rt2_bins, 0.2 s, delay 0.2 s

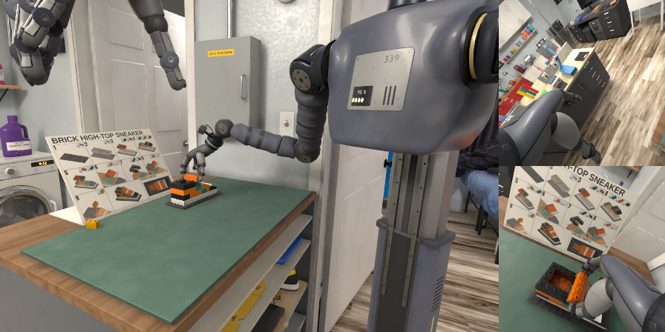R 258 -642 103, 23 12 -97, 44 -90 0, 60, tips 15 10 125, 24 85 125, 7 84 125, -10 43 57, -22 42 52. L 606 53 398, 0 0 -100, -100 0 0, 96, tips 15 12 123, 21 -106 124, 4 -106 125, -13 -107 122, -28 -104 102. Base. Camera 651 352 371, -54 -82 -21, -84 54 2

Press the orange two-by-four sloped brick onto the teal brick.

0 128 128 126 128 128 128 136 128 130 127 128 128 128 127 127 128 128 128 128 128 128 128 128 128 128 128 128 128 0 128 128 128 128 128 128 128 128 128 128 128 128 128 128 128 128 128 128
